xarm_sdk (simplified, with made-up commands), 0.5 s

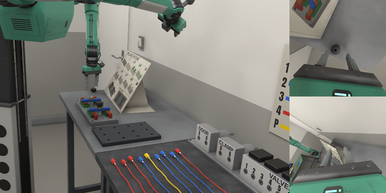R 630 42 449, -3 88 -48, 83 -25 -51, 40. L 122 498 46, -1 0 -100, -65 -76 0, 58. Base. Camera 727 -1286 549, -14 95 -29, 98 16 6
right.set_servo_cartesian([629.7, 41.9, 449.0, -133.7, -45.6, 36.5])
right.set_gripper_position(307)
left.set_servo_cartesian([122.5, 497.7, 46.0, 179.8, 0.2, -40.6])
left.set_gripper_position(447)
base.move(0.0, 0.0, 0.0)

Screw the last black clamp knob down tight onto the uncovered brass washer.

right.set_servo_cartesian([629.8, 41.9, 448.9, -133.6, -45.7, 36.4])
left.set_servo_cartesian([122.2, 496.2, 46.1, 179.8, 0.2, -40.6])
